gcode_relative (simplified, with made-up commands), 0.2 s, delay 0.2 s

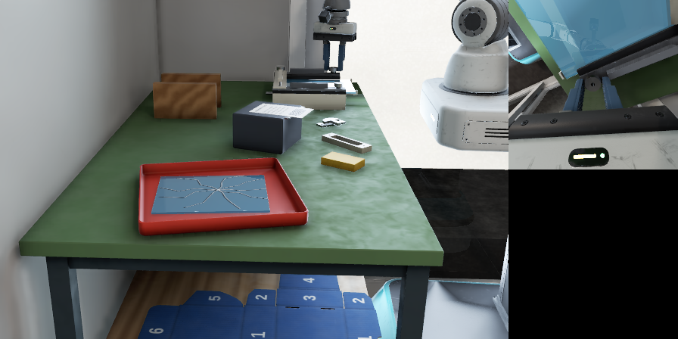R 389 -246 74, 0 0 -100, 96 -28 -1, 28. Base. Camera 435 1506 402, 9 -93 -34, -99 -10 0

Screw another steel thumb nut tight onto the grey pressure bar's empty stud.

G91 G1 X-0.1 Y0.0 Z-0.5 A0.4 B0.1 C25.4 S28.0
